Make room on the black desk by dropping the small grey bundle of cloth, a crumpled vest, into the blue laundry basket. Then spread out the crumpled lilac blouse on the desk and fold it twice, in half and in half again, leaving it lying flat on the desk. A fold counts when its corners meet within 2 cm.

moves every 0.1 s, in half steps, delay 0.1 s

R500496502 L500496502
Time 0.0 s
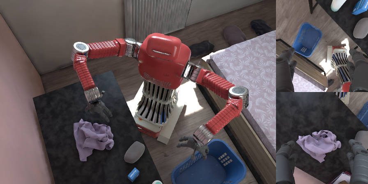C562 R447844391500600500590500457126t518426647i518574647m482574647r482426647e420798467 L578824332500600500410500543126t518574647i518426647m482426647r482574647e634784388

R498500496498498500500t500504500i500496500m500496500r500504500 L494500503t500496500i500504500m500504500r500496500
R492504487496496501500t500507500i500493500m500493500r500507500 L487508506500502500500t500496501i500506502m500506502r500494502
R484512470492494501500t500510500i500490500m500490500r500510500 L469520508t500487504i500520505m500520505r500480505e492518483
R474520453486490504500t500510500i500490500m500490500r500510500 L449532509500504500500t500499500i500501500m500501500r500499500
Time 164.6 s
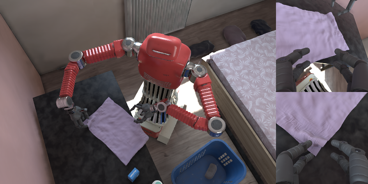C562 R417891394534593484502482402045t519469647i518530647m482530647r482470647e405842485 L503886405424565501460453579059t518538647i518462647m482462647r482538647e620836368

R507500493495476525500 L551518471528478513500
R509498493495474525500 L553518473528480513500
R507498491495474525500 L553518473526480513500
R507500491495474527500 L553518473528478513500
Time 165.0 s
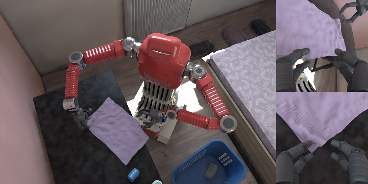C562 R419892392517598486527482405045t519469647i518530647m482530647r482470647e406840482 L515891397417556502455432557059t518538647i518462647m482462647r482538647e645846378

R507500493497474527500 L549520473528480511500e564506544
R509502495497474527500 L547522472528480513500e556504543
R509504495495474525500 L537528475528480513500e543514539
R509508495495474525500 L529536478528478513500e533526534
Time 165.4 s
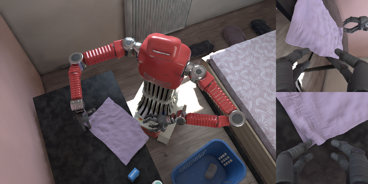C562 R420893390500599486548487413045t519469647i518530647m482530647r482470647e407840480 L525896391412548499454418534059t518538647i518462647m482462647r482538647e657848388

R509508495495474525500 L519544477528478513500e520540530
R510512497497476525500 L511548478526480513500
R510512497497478523500 L508544481524482511500
R508514497496482519500 L506536485519484510500
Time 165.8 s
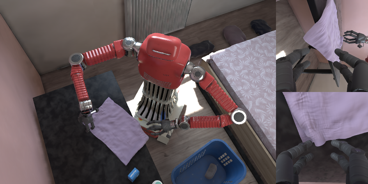C562 R421895389484597481565496425045t519469647i518530647m482530647r482470647e407840478 L529906386409541495459409509059t518538647i518462647m482462647r482538647e661857394

R506516499498488512500 L503526490515488506500
R504516501499494506500 L503516494508492503500
R502516502 L502506498504496501500
R500514502500498500500
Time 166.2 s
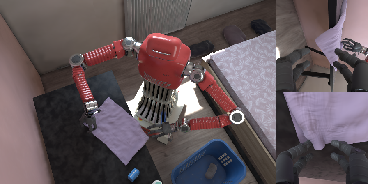C562 R422899388478595479571501430045t519469647i518530647m482530647r482470647e407841478 L529912384408538491462407496059t518538647i518462647m482462647r482538647e661863397

R500508500
R500504500
hold
hold
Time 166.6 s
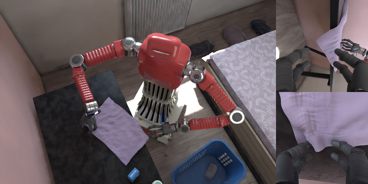C562 R422901388479595478572500431045t519469647i518530646m482530647r482470647e407842478 L530912384408538491462407496059t518538647i518462647m482462647r482538647e661863397

R497502504t500497500i500504500m500503500r500497500
R495502507t500493500i500509500m500507500r500493500
R493500509t499488500i500513500m500510500r500490500
R493500509t499486499i500515500m500510500r500490500
R493500509t500488499i500514500
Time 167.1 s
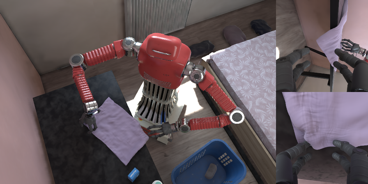C562 R421901389479595478572500431061t518461647i518538646m482537647r482462647e407842480 L529912384408538491462407496059t518538647i518462647m482462647r482538647e661863397

R493500507t500494500i500511500
R497500504t500502501r500499500
Rt500505500i500495500m500495499r500505499
Rt500511499i500483499m500486498r500514498
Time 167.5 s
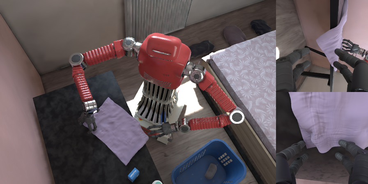C562 R420901390479595478572500431078t518454647i518549646m482542647r482458647e407842481 L529912384408538491462407496059t518538647i518462647m482462647r482538647e661863397

Rt500516498i500473497m500477496r500523496
Rt500515498i500476497m500480496r500520497
Rt500510499i500486498m500488498r500512498
Rt500506500i500494500m500496500r500504500
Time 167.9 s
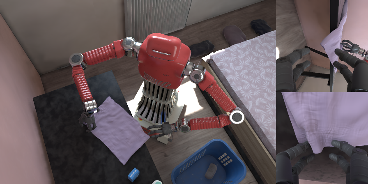C562 R420902390479595478572500431037t518471645i518524644m482520643r482479643e407842481 L529912384408538491462407496059t518538647i518462647m482462647r482538647e661863397

Rt500503501i500499502m500500502r500500502
Ri500501502m500501502r500499502
Rm500501502r500499502
Rt500500501m500501501
hold
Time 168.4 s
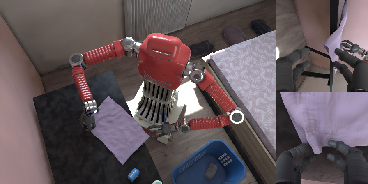C562 R420902390479595478572500431031t518475646i518522645m482520646r482480646e407842481 L529912384408538491462407496059t518538647i518462647m482462647r482538647e661863397

hold
Ri500501501
hold
Rt500501500i500500501m500499500r500501500
R500492502t500509498i500490498m500489497r500511497
R500486502t500518494i500477492m500476491r500524491
R498482502t500525489i500466483m500466482r500533482
R497482504t500521491i500472485m500472485r500527485
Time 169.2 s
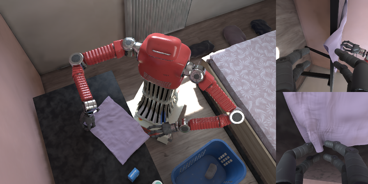C562 R420900390479595479572501430004t518488643i518508641m482506641r482494641e406842481 L529912384408538491462407496059t518538647i518462647m482462647r482538647e661863397

R495486507t500516493i500479489r500523487
R495492507m500477488e497490506
R495496507i500478488r500524487
R495496507t500517492i500477487m500476486r500525486
